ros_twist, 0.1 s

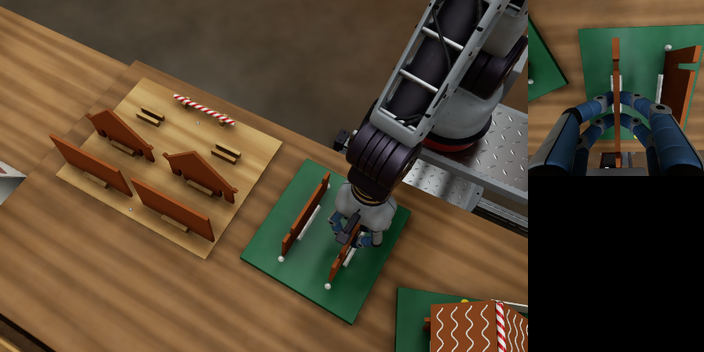R 653 -53 81, 2 2 -100, -4 -100 -2, 1, tips 18 -7 146, 18 10 146, -18 10 146, -18 -7 146. Base. Camera 1021 -18 878, -42 -26 -87, -50 87 -1

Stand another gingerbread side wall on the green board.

twist: {linear: {x: -0.014, y: 0.005, z: -0.023}, angular: {x: 0.00, y: 0.00, z: 0.00}}
gripper: {position: 0.000}
thumb: {thumb_x: 0.000, thumb_y: 0.000, thumb_z: 0.000}
index: {index_x: 0.000, index_y: 0.000, index_z: 0.000}
middle: {middle_x: 0.000, middle_y: 0.000, middle_z: 0.000}
ring: {ring_x: 0.000, ring_y: 0.000, ring_z: 0.000}
cmd_vel: {linear: {x: 0.000, y: 0.000}, angular: {z: 0.00}}
